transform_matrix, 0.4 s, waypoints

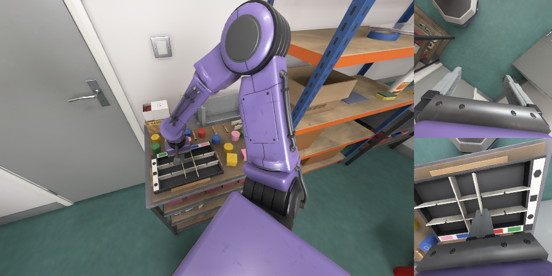R 423 -267 850, 4 -2 -100, 52 85 0, 2. L 429 403 1099, 0 0 -100, 0 100 0, 94. Base. Head -50 47. Camera 101 -61 1379, 44 -53 -73, -77 -64 0
right matrix: -0.853 0.520 0.036 0.423 0.519 0.854 -0.025 -0.267 -0.044 -0.002 -0.999 0.850; gripper: 0.002
left matrix: -1.000 0.000 0.000 0.429 0.000 1.000 0.001 0.403 0.000 0.001 -1.000 1.099; gripper: 0.094
base: 0.000 0.000 0.000
head: -0.881 0.812

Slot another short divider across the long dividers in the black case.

right matrix: -0.849 0.527 0.039 0.423 0.527 0.850 -0.023 -0.266 -0.045 0.001 -0.999 0.843; gripper: 0.000
left matrix: -1.000 0.000 0.000 0.429 0.000 1.000 0.000 0.402 0.000 0.000 -1.000 1.100
base: 0.000 0.000 -0.001
head: -0.875 0.811
